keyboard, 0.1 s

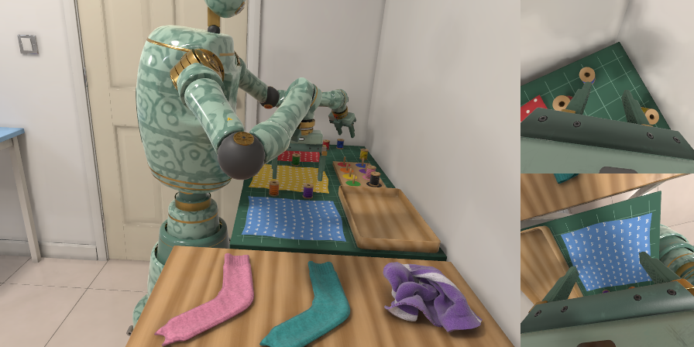R 114 358 932, 1 100 0, -100 1 4, 110. L 416 432 1681, 39 82 42, 73 0 -68, 56. Base. Camera 521, 1 36 93, 100 -4 0

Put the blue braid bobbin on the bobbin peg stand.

L> f3 w14
